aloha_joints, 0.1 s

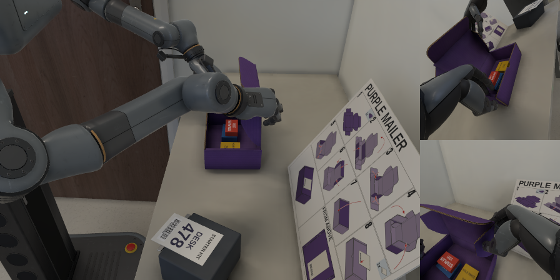R joints 18 39 -46 105 22 -34 69, 574 -36 948, 7 61 -79, 99 4 12, 26, tips 15 26 123, 25 68 124, 6 68 124, -14 65 121. L joints 0 51 -36 115 47 -37 -11, 468 170 858, 10 -9 -99, -65 74 -14, 25, tips 17 -27 123, 25 -68 125, 6 -68 124, -14 -68 121. Torso joints 769. Base. Camera 445 -754 1394, 2 81 -59, 100 -4 -2
[0.002, 0.897, -0.627, 1.999, 0.819, -0.638, -0.192, 0.26, 0.017, -0.027, 0.123, 0.025, -0.068, 0.125, 0.006, -0.068, 0.124, -0.014, -0.068, 0.121, 0.322, 0.679, -0.806, 1.825, 0.386, -0.587, 1.196, 0.27, 0.015, 0.026, 0.123, 0.025, 0.068, 0.124, 0.006, 0.068, 0.124, -0.014, 0.065, 0.121, 0.769, 0.000, 0.000, 0.000]

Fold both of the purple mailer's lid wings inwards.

[0.027, 0.886, -0.647, 1.957, 0.849, -0.650, -0.203, 0.37, 0.016, -0.026, 0.123, 0.025, -0.068, 0.125, 0.006, -0.089, 0.130, -0.015, -0.068, 0.121, 0.325, 0.732, -0.803, 1.829, 0.440, -0.560, 1.181, 0.31, 0.016, 0.024, 0.123, 0.025, 0.070, 0.124, 0.006, 0.071, 0.124, -0.014, 0.067, 0.121, 0.767, 0.000, 0.000, 0.000]
